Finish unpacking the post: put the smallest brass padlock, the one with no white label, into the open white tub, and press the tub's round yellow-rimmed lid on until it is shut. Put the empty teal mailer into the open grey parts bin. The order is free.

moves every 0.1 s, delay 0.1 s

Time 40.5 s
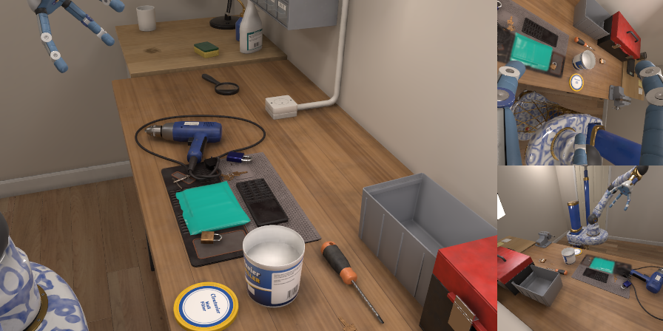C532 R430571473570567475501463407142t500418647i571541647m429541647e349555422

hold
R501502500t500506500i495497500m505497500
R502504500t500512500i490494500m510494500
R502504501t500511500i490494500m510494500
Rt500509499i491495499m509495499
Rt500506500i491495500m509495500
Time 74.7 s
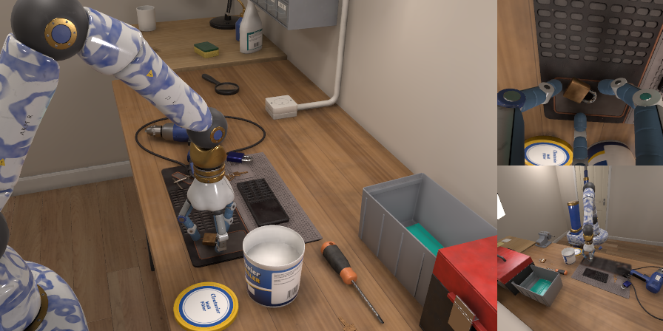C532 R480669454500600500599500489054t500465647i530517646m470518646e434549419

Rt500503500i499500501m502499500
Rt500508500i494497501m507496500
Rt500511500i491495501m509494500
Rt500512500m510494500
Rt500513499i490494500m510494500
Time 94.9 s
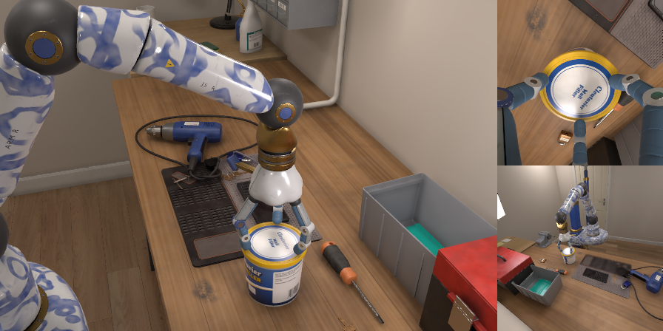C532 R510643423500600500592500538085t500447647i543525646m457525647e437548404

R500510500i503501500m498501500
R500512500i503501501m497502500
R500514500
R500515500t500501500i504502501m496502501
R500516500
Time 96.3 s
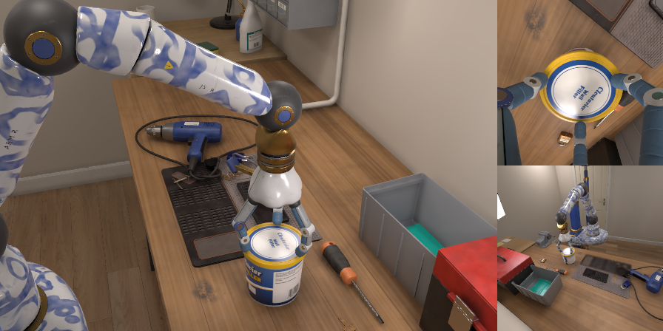C532 R510643423500600500592500538094t500445647i547527647m451528647e438548404

R498462500500500496500t500488499i513507498m490506499
R495453499501500493500t500484499i510506498m491505499
R494454499502500490500t500485500i509506499m491506500
R495458499503500489500t500486500i509505500m490506500
R495466499502500491500t500492500m494504500
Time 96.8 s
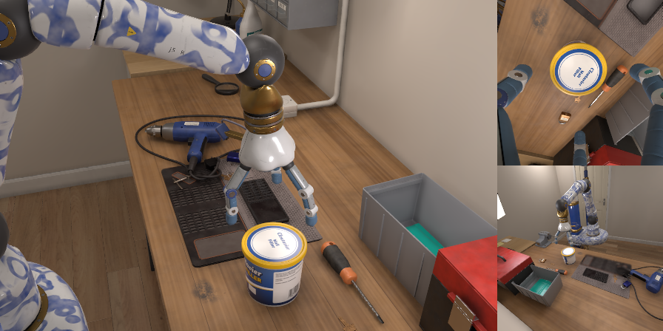C532 R508623423512599503592488538137t500424647i567539646m433538647e426542402

R496476499501500494500t500496500
R499486500501500496500
hold
R500499500
hold
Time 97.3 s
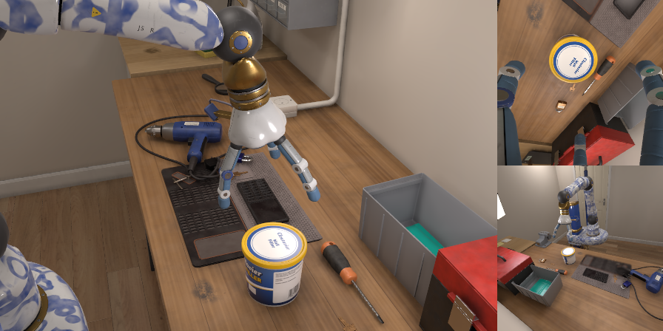C532 R507614423521598505590479538142t500418647i571541646m429541646e417539400

hold
hold
hold
hold
hold
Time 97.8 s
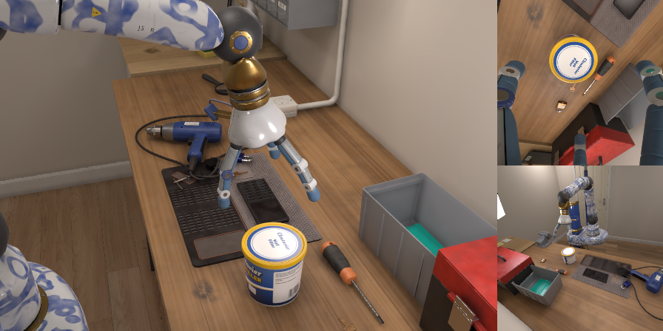C532 R507614423521598505590479538142t500418647i571541646m429541646e417539400

hold
hold
hold
hold
hold
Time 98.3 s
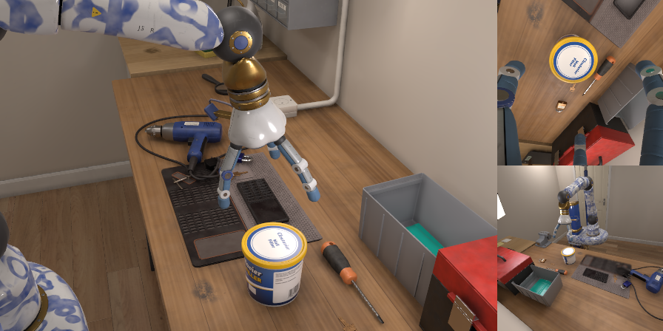C532 R507614423521598505590479538142t500418647i571541646m429541646e417539400

done
